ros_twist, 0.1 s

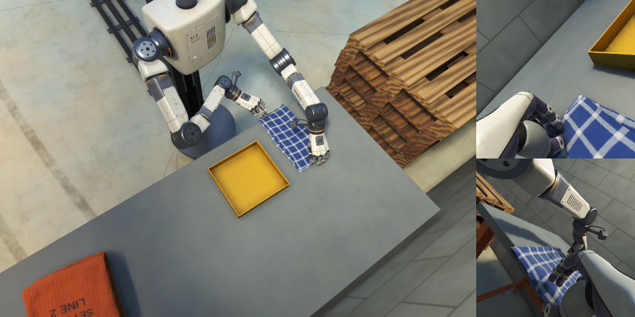R 406 82 823, 47 18 -86, 80 32 51, 30, tips 15 24 124, 24 69 125, 6 70 125, -10 40 66, -22 40 59. L 733 87 817, 9 -5 -99, -86 51 -10, 6, tips 15 -36 124, 21 -57 126, 4 -58 125, -13 -58 122, -28 -60 109. Base. Camera 878 -531 2006, -28 29 -91, 68 73 2

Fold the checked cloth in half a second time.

right_twist: {linear: {x: 0.027, y: -0.008, z: 0.071}, angular: {x: 0.00, y: 0.00, z: 0.00}}
right_gripper: {position: 0.030}
right_thumb: {thumb_x: 0.000, thumb_y: 0.000, thumb_z: 0.000}
right_index: {index_x: 0.000, index_y: 0.000, index_z: 0.000}
right_middle: {middle_x: 0.000, middle_y: 0.000, middle_z: 0.000}
right_ring: {ring_x: 0.000, ring_y: 0.000, ring_z: 0.000}
right_little: {little_x: 0.000, little_y: 0.000, little_z: 0.000}
left_twist: {linear: {x: -0.010, y: -0.009, z: 0.040}, angular: {x: 0.00, y: 0.01, z: -0.18}}
left_gripper: {position: 0.006}
left_thumb: {thumb_x: 0.001, thumb_y: -0.003, thumb_z: 0.009}
left_index: {index_x: 0.000, index_y: 0.000, index_z: 0.000}
left_middle: {middle_x: 0.000, middle_y: 0.000, middle_z: 0.000}
left_ring: {ring_x: 0.000, ring_y: 0.000, ring_z: 0.000}
left_little: {little_x: 0.000, little_y: 0.000, little_z: 0.000}
cmd_vel: {linear: {x: 0.000, y: 0.000}, angular: {z: 0.00}}
